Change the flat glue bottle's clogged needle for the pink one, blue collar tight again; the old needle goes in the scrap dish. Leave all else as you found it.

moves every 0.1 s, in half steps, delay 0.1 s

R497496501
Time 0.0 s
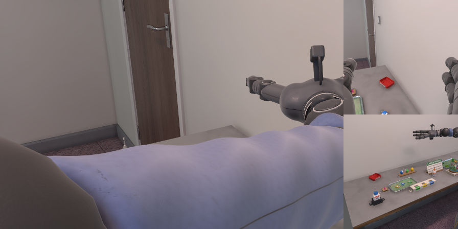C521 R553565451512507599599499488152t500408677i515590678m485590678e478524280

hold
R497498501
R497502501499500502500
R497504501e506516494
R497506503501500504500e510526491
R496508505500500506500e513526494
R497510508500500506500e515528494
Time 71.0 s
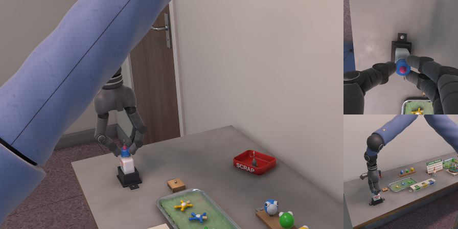C521 R454633548504600502592495538015t500482676i515518677m485519677e498503455

R496498499
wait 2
R497498501499514502500
R497498501499528504500t500522490
R497498501500534506500
R497498501500540506500t500521491i500482493m500481492
R498498499501554504500
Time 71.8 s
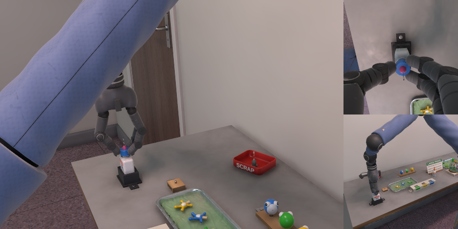C521 R454633548501600501598499518015t500481676i515518677m485519677e502507455

R497498501499570502500
R497500501499584502500e517526506
R497500501499590502500
R498498499500594500500t500521491i500483493m500482493
R498498499500596500500
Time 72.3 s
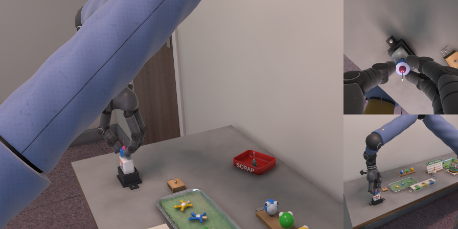C521 R454633548500600501584501446015t500481676i515518677m485519677e507513456

R500500500499596502500e517528506
R500500500499596502500
R498500499500594500500
R498500499498596499500
R500500500497596501500e513526506
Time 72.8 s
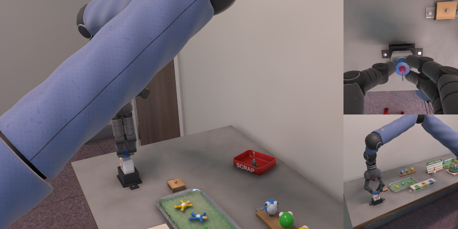C521 R455633548500600500498500400015t500481676i515517677m485519677e511521457

R500500500499596502500
R500498500500596500500
R500500500500594500500e511524504
R499500497500596500500
R496498499500596500500
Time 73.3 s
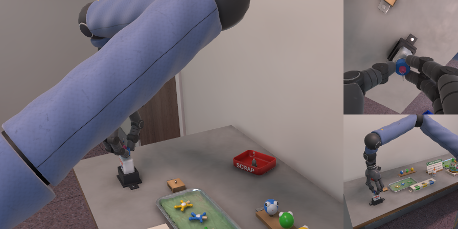C521 R455633548500600501419500442015t500481676i515517677m485519677e514527457

R498500499500594500500e509524505
R498500499499592502500e502506501
R497500497499588502500e495486496
R496500499500590500500
R496498499500592500500e508516501
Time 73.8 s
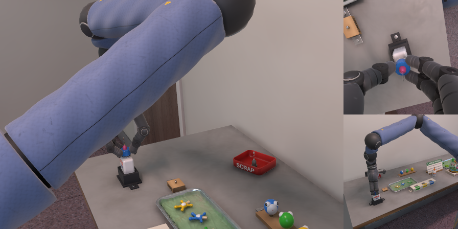C521 R455633548500600501401500517015t500481676i515517677m485519677e515527457

R498500499499592502500
R498500499499588502500e496492499
R496500499500588500500e492482497
R494498500500590500500
R498498499499592502500e509522503
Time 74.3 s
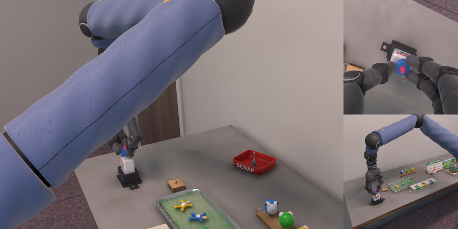C521 R455633547500600501458500591015t500481676i515517677m485519677e515528458

R498500499499590502500
R496500501500586500500e497496501
R496500501500574500500e479456495
R496498501500558500500e472444490
R498498499500532500500e484466492
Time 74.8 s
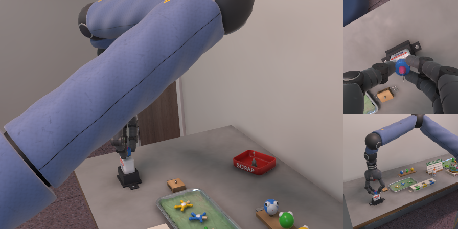C521 R455634547500600500526500597015t500481676i515517677m485519677e512522457

hold
hold
hold
hold
R496498501500496500500t500514494i500490496m500489496
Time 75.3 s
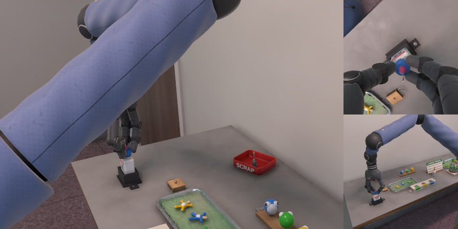C521 R455634547500600500534500594015t500481676i515517677m485519677e511520456

R496498499500492500500t500503499i500497499m500497499
R498498499500488500500t500499500i500501500m500501500
R498498499501482498500t500498500i500502500m500502500
R498500499501468498500t500497500i500503500m500504500
R498500499500450500500t500495500i500505500m500505500e494490498
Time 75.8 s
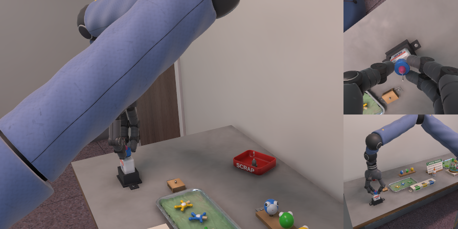C521 R455634547500600500513500599023t500476677i515521677m485522677e511519456

R498498499500432500500t500495500i500506501m500506501
R498496499501420498500t500497500m500503501
R498498499501414498500e488480498
R498498499500410500500
R497496501500406500500e486478497
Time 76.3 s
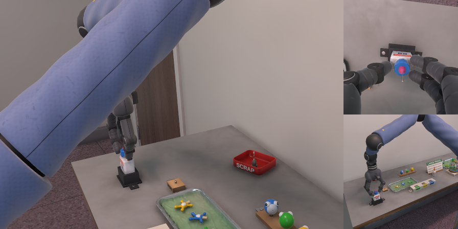C521 R455634547500600500444500583031t500473677i515526678m485526678e507514455

R500498500500406500500
R498498499501408498500e484478499
R497498501501408498500
R497496501500406500500e481478500
R497498501502406501500
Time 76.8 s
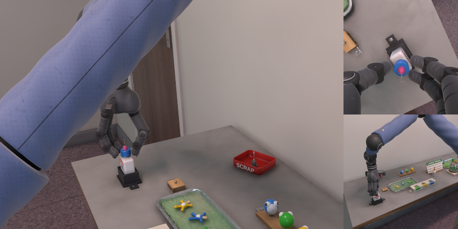C521 R455634548500600500400500507031t500473677i515526678m485526678e502507455

R497498501502406501500e480476497
R497498501501404498500
R497496501501402498500
R496498501501402498500e475476500
R496498501502402501500
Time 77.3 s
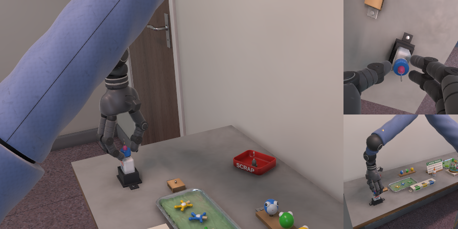C521 R455634548500600500435500424031t500473677i515526678m485526678e495499455

R496498499500402500500e472474501
R498496499501400498500
R496496501503402499500e470474502
R496498501502402501500
R496498499500402500500e468478502
